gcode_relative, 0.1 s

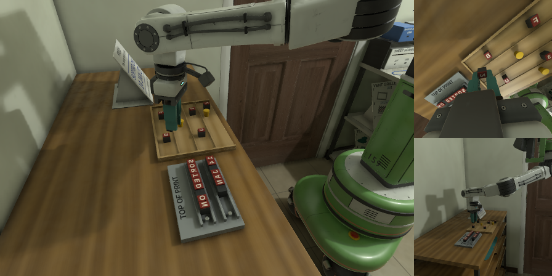R 853 113 86, 4 0 -100, -39 -92 -1, 19. Base. Camera 863 634 412, -15 -79 -59, -98 18 0

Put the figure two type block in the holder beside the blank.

G91 G1 X-9.9 Y23.6 Z-0.7 A0.4 B-0.3 C-6.7 S0.0
